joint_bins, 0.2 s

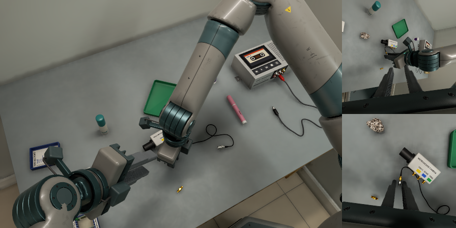R joints -56 141 37 124 98 -52 83, 494 -252 792, 0 0 -100, -22 -98 0, 19. L joints 109 14 -102 85 -31 61 30, 542 -144 1013, -35 -61 -71, -28 -65 70, 34. Torso joints 567. Camera 459 63 1596, 8 -51 -86, -97 -22 3

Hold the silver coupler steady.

128 128 128 128 128 128 128 37 128 128 128 128 128 128 128 68 128
